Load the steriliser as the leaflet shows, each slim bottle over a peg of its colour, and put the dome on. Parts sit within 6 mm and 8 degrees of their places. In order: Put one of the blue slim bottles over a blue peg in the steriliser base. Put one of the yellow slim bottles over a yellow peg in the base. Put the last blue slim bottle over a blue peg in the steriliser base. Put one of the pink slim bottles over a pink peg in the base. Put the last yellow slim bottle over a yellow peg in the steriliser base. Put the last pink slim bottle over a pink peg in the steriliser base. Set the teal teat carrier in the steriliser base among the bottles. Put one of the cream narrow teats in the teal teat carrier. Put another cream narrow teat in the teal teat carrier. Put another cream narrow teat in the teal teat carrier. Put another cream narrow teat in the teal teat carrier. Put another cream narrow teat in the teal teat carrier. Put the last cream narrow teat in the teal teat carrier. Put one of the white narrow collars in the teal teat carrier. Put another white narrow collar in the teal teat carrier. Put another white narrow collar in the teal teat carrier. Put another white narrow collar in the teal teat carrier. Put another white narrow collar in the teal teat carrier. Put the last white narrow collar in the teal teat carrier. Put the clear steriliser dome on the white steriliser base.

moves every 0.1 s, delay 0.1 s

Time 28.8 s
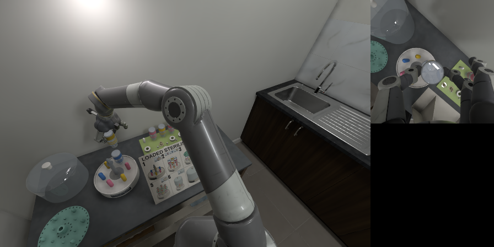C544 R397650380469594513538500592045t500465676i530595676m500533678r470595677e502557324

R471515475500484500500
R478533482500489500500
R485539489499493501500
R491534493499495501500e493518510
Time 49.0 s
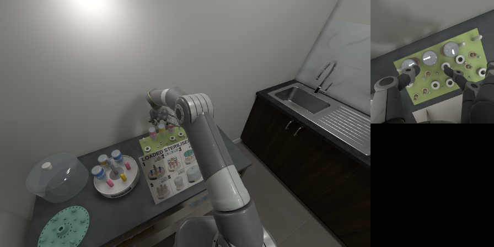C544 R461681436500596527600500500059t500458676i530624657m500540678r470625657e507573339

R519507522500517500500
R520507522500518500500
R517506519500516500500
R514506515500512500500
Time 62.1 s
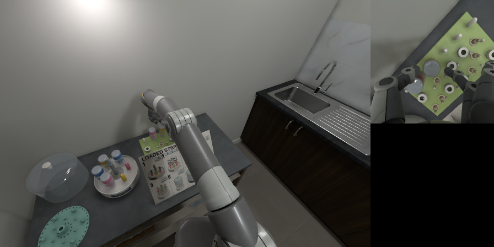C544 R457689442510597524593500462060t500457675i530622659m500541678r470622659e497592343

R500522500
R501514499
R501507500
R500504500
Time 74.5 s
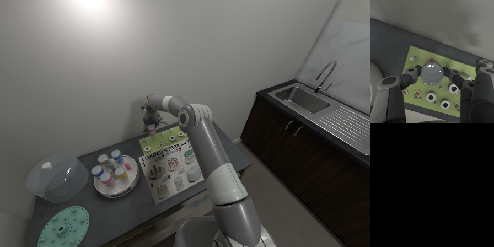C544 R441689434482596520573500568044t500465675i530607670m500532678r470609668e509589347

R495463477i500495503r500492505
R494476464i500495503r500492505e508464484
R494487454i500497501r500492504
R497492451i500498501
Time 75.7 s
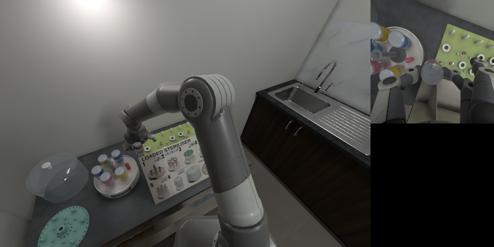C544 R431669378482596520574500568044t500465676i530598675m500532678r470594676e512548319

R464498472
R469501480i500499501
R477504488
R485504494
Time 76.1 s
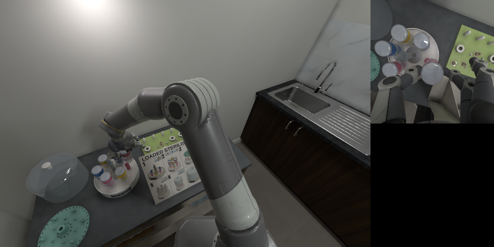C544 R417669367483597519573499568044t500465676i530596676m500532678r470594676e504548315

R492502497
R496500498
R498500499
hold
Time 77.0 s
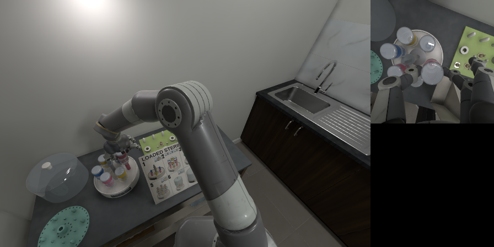C544 R413670366483597519573500568044t500465676i530595677m500532678r470594676e500550315

R500529500
R500531501
R501526500
R500518500
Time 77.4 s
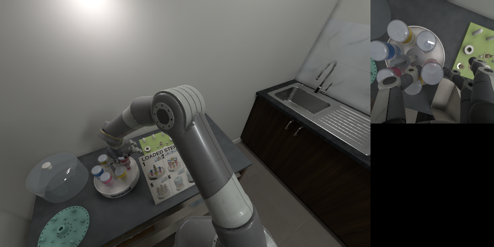C544 R414682366483597519573500568044t500465676i530595677m500532678r470594676e496555318

R501510500
R501505499
R500503499
hold
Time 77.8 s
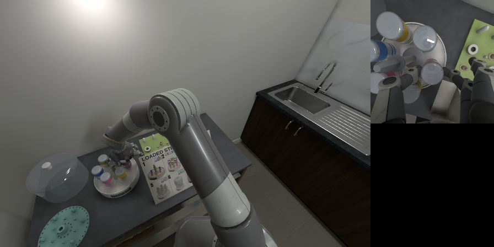C544 R414687366483597519573500568044t500465676i530595677m500532678r470594676e494557319

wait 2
Rt500507498m500489497
Rt500502499m500496499
Rt500499500m500501500
Rt500498500m500502500
Rt500497500m500503500
Rt500496500m500504500
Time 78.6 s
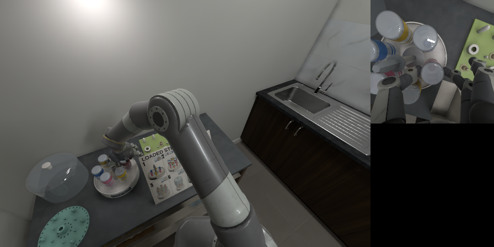C544 R413688366483597519573500568048t500463676i530595677m500534678r470594676e493557319

Rt500494500i500514492m500506500r500514493
Rt500496500i500517491m500504500r500517491
Ri500519489r500517490
Ri500516489m500501500r500516489
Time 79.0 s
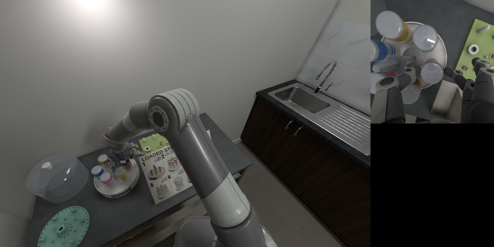C544 R413688366483597519573500568057t500459676i530605671m500539678r470604671e493557319

R500499500i500509493r500514490
R500493500i500506495r500511492e505497501
R500484500i500506495r500506495e508493499
R501472500e511487494
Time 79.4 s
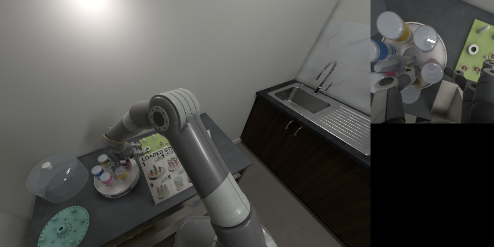C544 R413687366483597519573500568059t500458676i530620661m500540678r470623659e494557319

R500461499e513483490
R496455494500499500500r500502498e513483488
R490457488499497499500
R480469476499493498500
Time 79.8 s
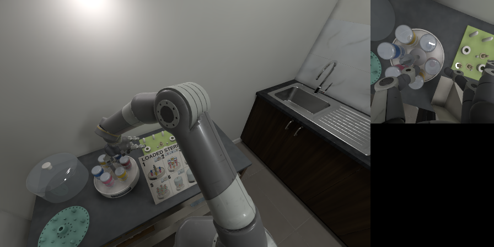C544 R413671365482596519573500568059t500458676i530623658m500540678r470623659e500550315

R471484466498490498500
R467494461498488498500
R466498460498488498500
R467500460498488498500
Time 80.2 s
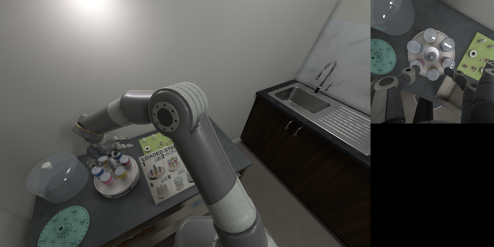C544 R401661351482597515563500578059t500458676i530623658m500540678r470623659e496549311

R467502460498488498500
R468506461499489498500
R468511461499489498500
R469517463499489498500
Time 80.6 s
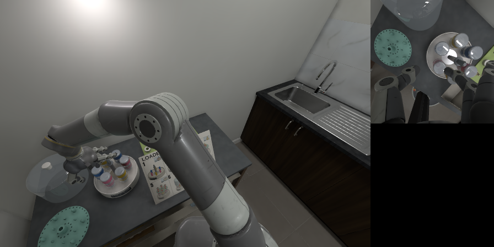C544 R386663333484598509548499588059t500458676i530623658m500540678r470623659e486554308

R471523465499489498500e473524498
R472527466499490498500
R473530468499491499500
R474532468499491499500
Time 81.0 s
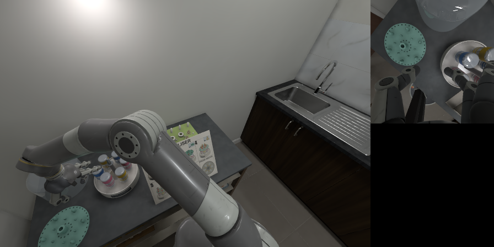C544 R373673317487599505532499595059t500458676i530623658m500540678r470623659e473565306

R476534470500491499500
R477536472500492499500
R478537474500492499500r500503497
R478538474500492499500
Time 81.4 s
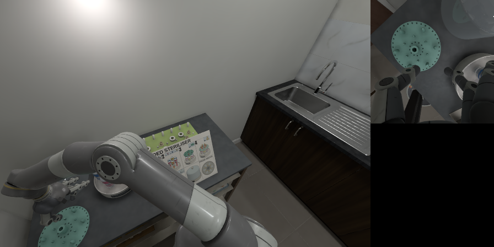C544 R362688304489599503519499598059t500458676i530623658m500540678r470623659e460580301

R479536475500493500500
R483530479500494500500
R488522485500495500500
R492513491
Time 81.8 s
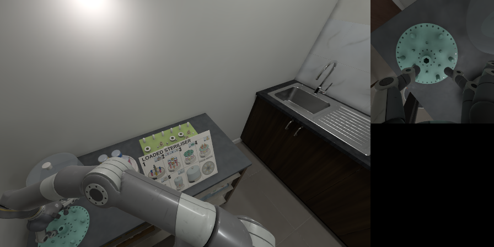C544 R353704293491600501507499600059t500458676i530623658m500540678r470622659e450597293

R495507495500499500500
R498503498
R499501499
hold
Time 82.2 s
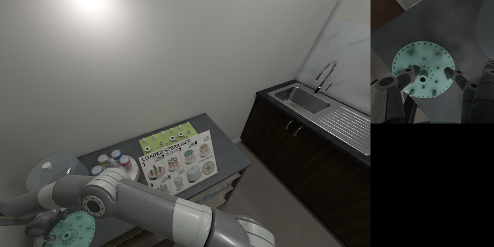C544 R350708290492600501505499600059t500458676i530623658m500540678r470622659e448603290

hold
R509498494t500504500m500496500r500502498
R517497488t500505500e508479510
R519497487m500495500e509479509
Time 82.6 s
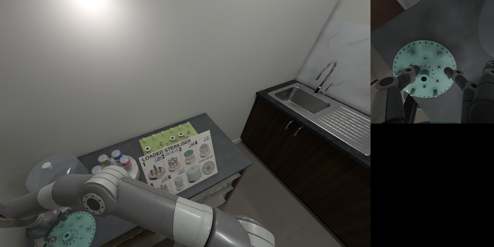C544 R353708288492600501505499600056t500459676i530623658m500539678r470622659e449600290

R517500490t500501500m500499500e508482505
R512502493t500503499i500500499m500495499r500502498
R507501496t500502500i500501498m500498500r500503497
R503500498t500503500i500501499m500496500r500503497
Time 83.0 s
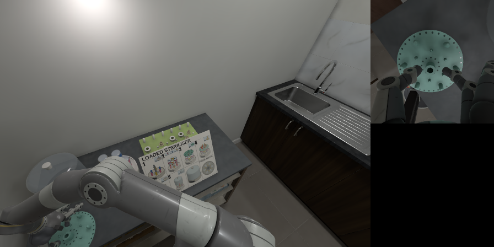C544 R359708284491600501505499600049t500463675i530622660m500534677r470621660e451593293

R502500499t500501501i500504496m500500501r500504496
Rt500503500i500504496m500495500r500503497
Rt500500501i500505496m500501500
R500499500t500499500i500503497r500503497
Rt500499500r500503497
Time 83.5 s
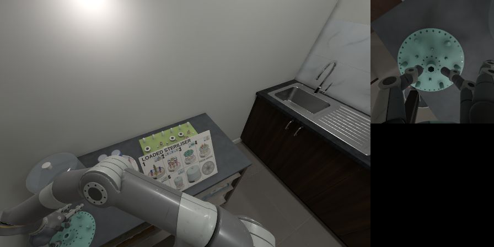C544 R359708283491600501505499600044t500465676i530620661m500532678r470619662e452592293

R501501500i500505496
R503508499499499500500i500503497r500503497
R505514499r500503497
R503515499i500505496r500503497
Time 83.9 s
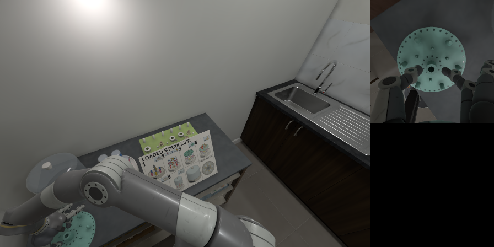C544 R360710283492600500504500600046t500464676i530620661m500534678r470617663e452593293

R501513499i500503497
R501510499r500505496
R500505500i500505496r500506495
R500502500500500501500i500503497
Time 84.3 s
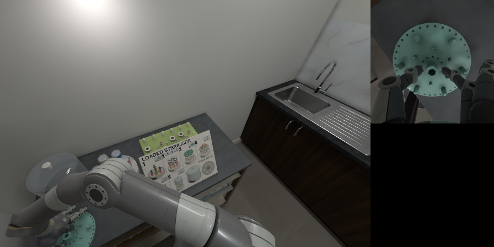C544 R361716283492600500504500600046t500464676i530619662m500534678r470617664e451596294

Rr500505496
Ri500505496r500505496
Ri500503497r500505496
Rr500503497
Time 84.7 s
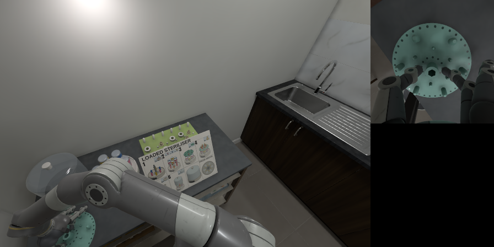C544 R361716283491600500504500600046t500464676i530620661m500534678r470622660e451596294

Ri500505496
Rt500504500m500496500
Rt500512500m500488500
Rt500512500
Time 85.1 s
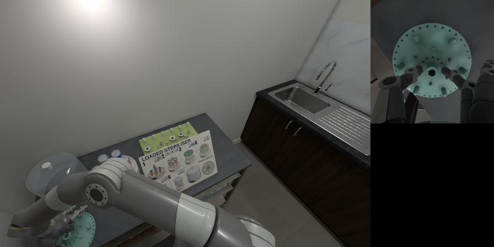C544 R361716283491600500504500600043t500466676i530622660m500532678r470624657e451596294

Rt500508500m500493500
Rt500504499i500501499m500495499r500499501
Rt500507497i500498502m500489496r500493506
Rt500511496i500494505m500483494
Ri500491507r500492506
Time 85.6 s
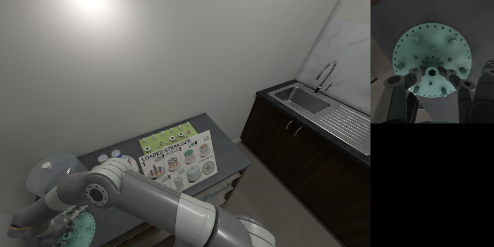C544 R361716283491600500504500600025t500475676i530622660m500523678r470623658e451596294

R500498501t500511496i500491507m500484494r500492506
R500492501i500494505r500492506
R501484501i500497502r500492505
R504472505t500511497r500492505
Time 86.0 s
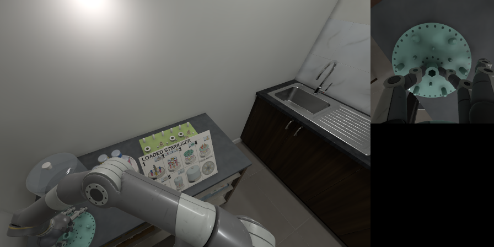C544 R361715283491600500504500600023t500476675i530610669m500522677r470613666e451595294

R506462511i500498501r500492505
R509457520i500497502r500492505
R513458527i500497502r500492505
R514459529i500496502r500494503
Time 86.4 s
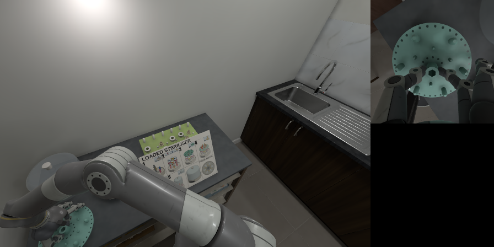C544 R363700288490600500504500600023t500476675i530607671m500522677r470603672e456584297

R514459529i500499501e521476515
R514458529i500499500e521478514
R514459530i500499501r500498500e521478511
R515461530i500502499r500498501e520480510
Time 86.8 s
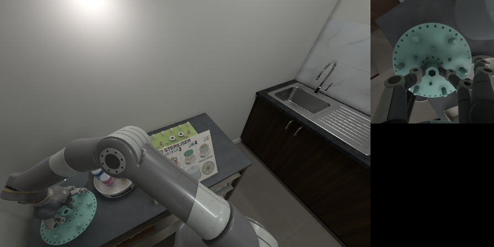C544 R369681301490600500504500600023t500476676i530606671m500522677r470597675e466572303

R516464532e520483510
R517466536e520485510
R518469539e519487511
R519473540e518489511
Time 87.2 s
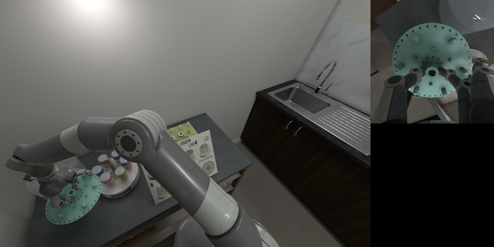C544 R377665316491600500504500600023t500476676i530606672m500522677r470596676e476563308

R519477541e517492511
R520486544e516496513
R522494546e515500515
R522501546e513503517
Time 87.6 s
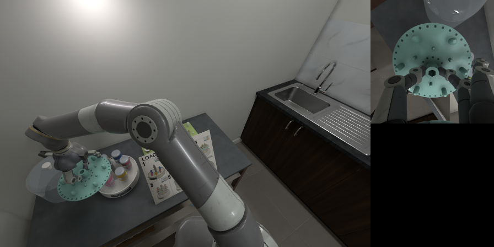C544 R385655334491600500504500600023t500476676i530606672m500522677r470595676e484559313

R521504543e511505516
R517506535501500499500e508506513
R512507526e505506510
R507505516
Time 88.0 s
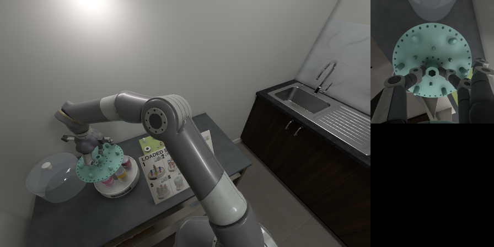C544 R394657353491600500504500600023t500476676i530606672m500522677r470595676e490561320

R504503508
R502501504
R501500502
hold
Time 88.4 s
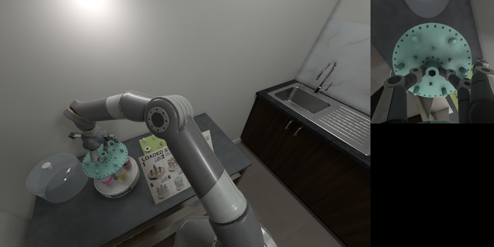C544 R396659358492600501504500600023t500476676i530606672m500522677r470595676e490563322

hold
hold
R501504499500500501500
R501509499
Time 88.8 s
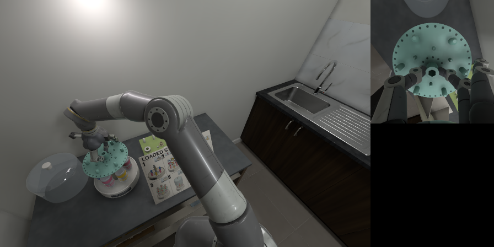C544 R396659358491600501504500600023t500476676i530606672m500522677r470595676e490563322

R501511499
R501511499
R501511500
R500510501
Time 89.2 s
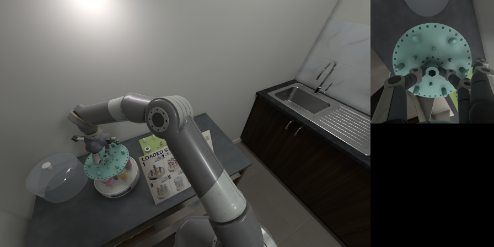C544 R397665358491600501504500600023t500476676i530606672m500522677r470595676e491564323

R500510500
R500510499
R501510500
R501510500
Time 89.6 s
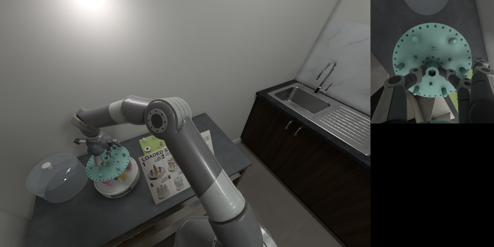C544 R397670358491600501504500600023t500476676i530606672m500522677r470595676e490566324

R500507500
R500504500
R501501500
R501500500
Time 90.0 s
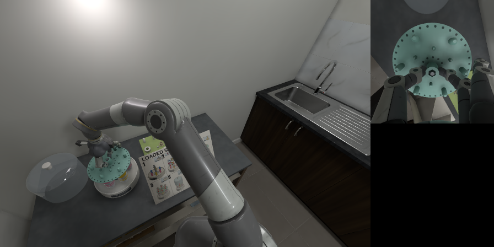C544 R397673358491600501504500600023t500476676i530606672m500522677r470595676e489567325

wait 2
R500500500t500505498i500501499m500492497
Rt500499500i500501500m500499500
Rt500498500m500501500
Rt500497500i500501499m500502500
